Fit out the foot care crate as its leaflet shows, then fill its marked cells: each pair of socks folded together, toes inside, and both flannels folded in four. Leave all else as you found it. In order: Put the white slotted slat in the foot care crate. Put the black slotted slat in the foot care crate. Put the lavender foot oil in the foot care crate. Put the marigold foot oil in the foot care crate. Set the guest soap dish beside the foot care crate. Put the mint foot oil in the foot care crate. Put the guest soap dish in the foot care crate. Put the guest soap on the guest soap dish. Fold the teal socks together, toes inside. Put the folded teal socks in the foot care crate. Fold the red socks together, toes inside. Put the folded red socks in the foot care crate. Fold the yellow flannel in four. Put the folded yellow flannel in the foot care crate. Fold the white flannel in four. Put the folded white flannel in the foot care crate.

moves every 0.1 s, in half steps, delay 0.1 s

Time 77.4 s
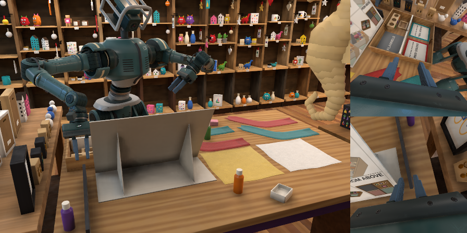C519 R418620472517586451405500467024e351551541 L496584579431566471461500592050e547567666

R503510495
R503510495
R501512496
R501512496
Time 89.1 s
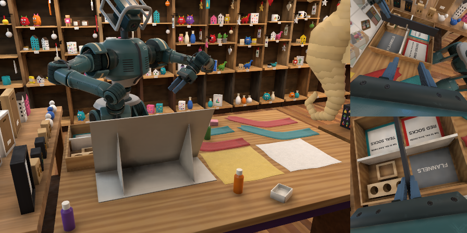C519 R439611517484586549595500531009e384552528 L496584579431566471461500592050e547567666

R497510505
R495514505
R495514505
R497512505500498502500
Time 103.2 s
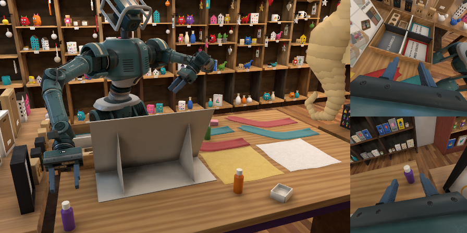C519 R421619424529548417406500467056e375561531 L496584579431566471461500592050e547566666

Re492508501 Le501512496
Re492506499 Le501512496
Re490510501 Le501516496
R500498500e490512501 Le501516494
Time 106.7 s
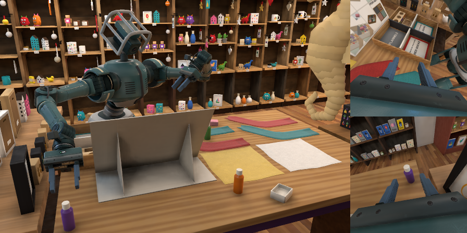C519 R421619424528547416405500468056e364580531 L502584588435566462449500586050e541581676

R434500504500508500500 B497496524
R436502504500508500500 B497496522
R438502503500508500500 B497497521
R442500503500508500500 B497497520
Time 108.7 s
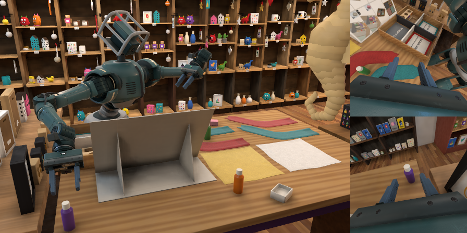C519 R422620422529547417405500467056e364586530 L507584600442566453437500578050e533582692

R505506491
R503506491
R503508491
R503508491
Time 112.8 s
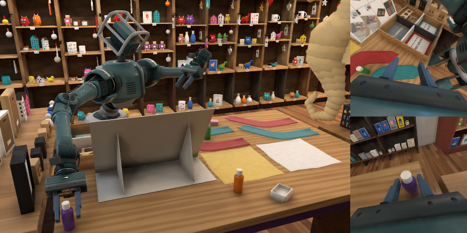C519 R427631407529547416405500468038e388584521 L507584600442566453437500578050e533582692

R500500500500500500495
hold
R500500500500500500495
hold
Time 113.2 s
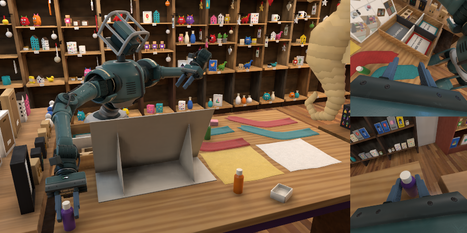C519 R427631407529547416405500468031e388584521 L507584600442566453437500578050e533582692

R500500500500500500495
hold
R500500500500500500495
R500500500500500500504
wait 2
R496488503
R495474505
R495466507e470494504
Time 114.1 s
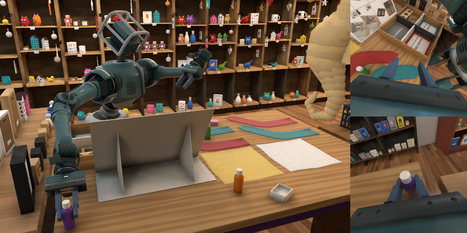C519 R427629407529547416405500468031e386583522 L507584600442566453437500578050e533582692

R495466509
R494464515
R491460522500500500500
R486458530
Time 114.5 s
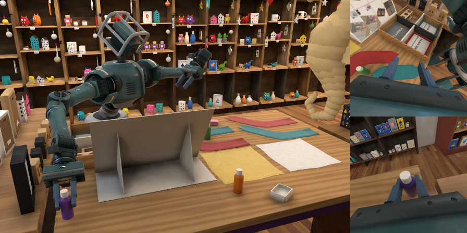C519 R426621411529547416405500468031e378582524 L507584600442566453437500578050e533582692

R486456539
R486452543
R486456539
R491472524
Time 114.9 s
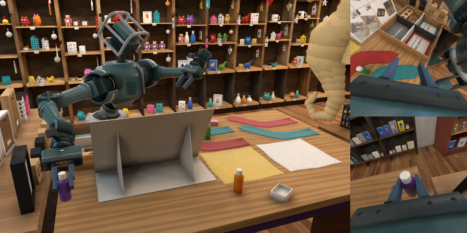C519 R422611419528546416405500468031e366585528 L507584600441566453437500578050e533582692

R497490509
hold
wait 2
B496503500
B490509500
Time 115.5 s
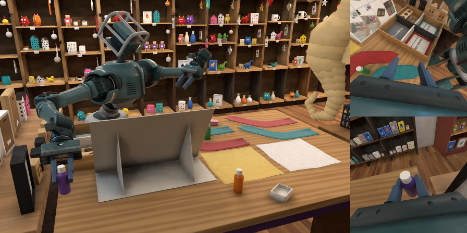C519 R422610420529546416405500468031e365586530 L507584600442566453437500578050e533582692

B483517500
B476523501
R500498502 B470528501
B466531501
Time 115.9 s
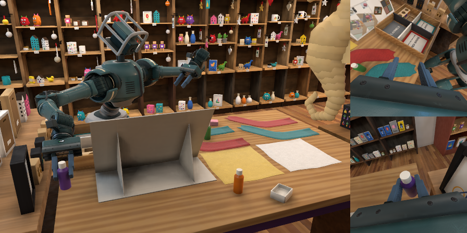C519 R419610430529547416405500467031e361585542 L504584610442566453437500578050e529582704

B464534500
B463535500
B463535500
B465533501
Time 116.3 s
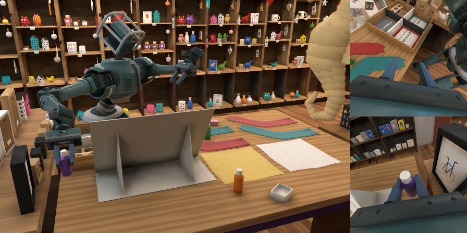C519 R412610450529546416405500467031e354586562 L497584630442566453437500578050e522582725

R500500500502500500500 B468530501
B472526501
B478520500
B485514500
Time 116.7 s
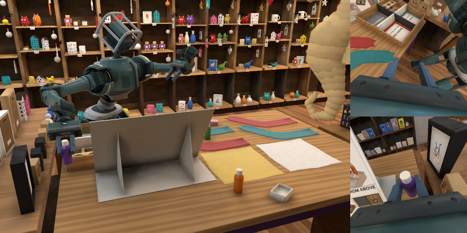C519 R407610467529547417406500467031e349585577 L491584648442566452437500578050e517582741

B493507500
hold
hold
hold
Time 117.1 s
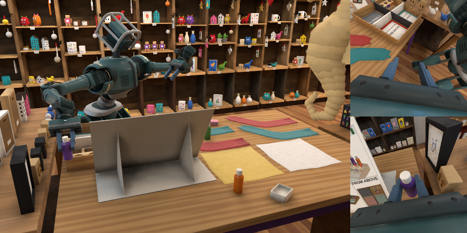C519 R406610471529547417406500467031e349585580 L490584651442566453437500578050e516582743

hold
hold
R501500504
R507502521
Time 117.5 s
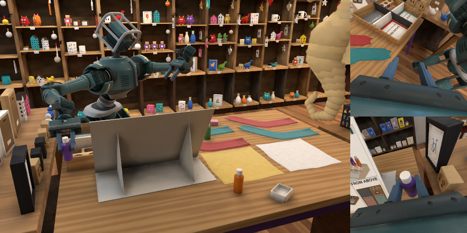C519 R406610471529547417406500467031e349586580 L490584651442566453437500578050e516582743

R516504538
R519506548
R520506550
R518508550
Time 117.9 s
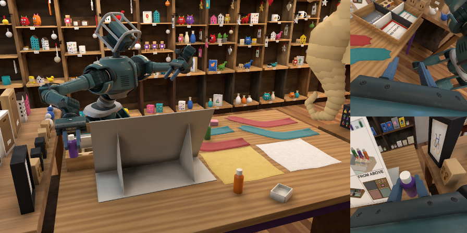C519 R410611480529547417406500467031e344588583 L490584651442566453437500578050e516582743

R520508550
R520506550
R520506550
R519508546500500500500
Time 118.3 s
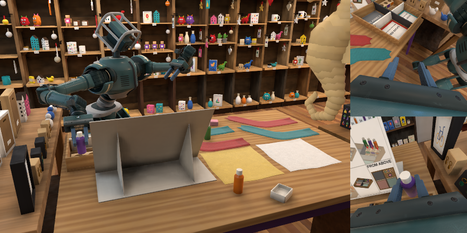C519 R413612491529547417406500467031e340590585 L490584651442566453437500578050e516582743

R516510538e493514507
R513514530e495510505
R510516525500500500500e495506505
R507518521
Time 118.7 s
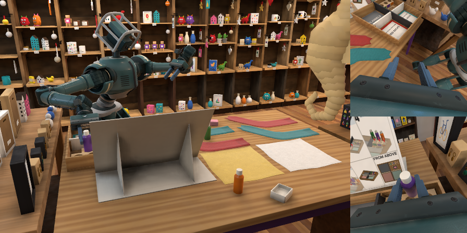C519 R416615498529547417405500467031e338591587 L490584651442566453437500578050e516582743

R507516517
R505520518
R506518515
R503510510
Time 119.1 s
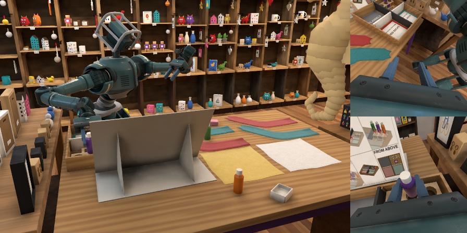C519 R417619502529547417406500467031e337592587 L490584651442566453437500578050e516582743

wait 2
R500500500
hold
R500502500
R502504502
R502506502
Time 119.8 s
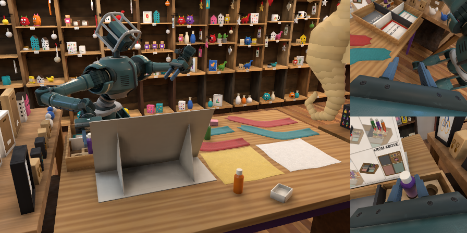C519 R418620502529547417406500467031e337592587 L490584651442566453437500578050e516582743

R502506502
R500506500
R500506500
R500506500
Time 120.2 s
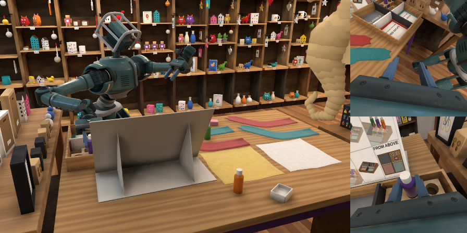C519 R418621503529547417406500467031e338592587 L490584651442566453437500578050e516582743

R500504500
R500504500
R500506500
R500506500
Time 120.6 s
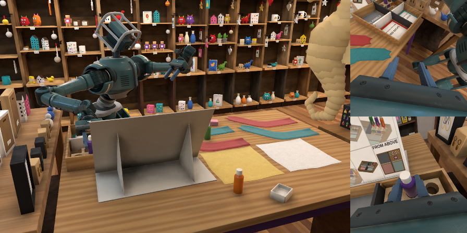C519 R418622503529547417406501467031e338592587 L490584651442566453437500578050e516582743

R500506500
R500508500
R500510500
R500510500
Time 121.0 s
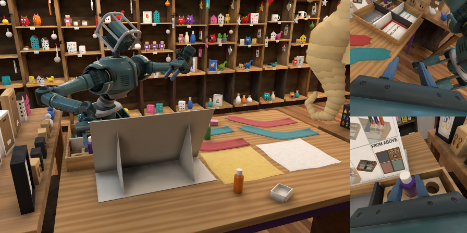C519 R418624503529547417406500467031e338592587 L490584651442566453437500578050e516582743

R500510500
R500510500
R500512500
R500510500
